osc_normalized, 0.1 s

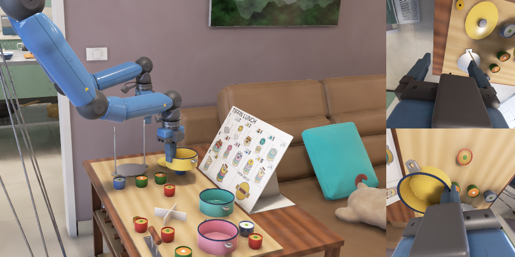R 561 -54 925, 0 0 -100, -93 -36 0, 4. L 559 258 995, 0 0 -100, 0 -100 0, 94. Base. Camera 3 -1484 1539, 39 87 -31, 91 -40 3

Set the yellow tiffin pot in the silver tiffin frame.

[-0.039, 0.047, 0.054, 0.000, -0.001, 0.186, 1.00, 0.000, 0.000, 0.000, 0.000, 0.000, 0.000, -1.00, 0.000, 0.000, 0.000]
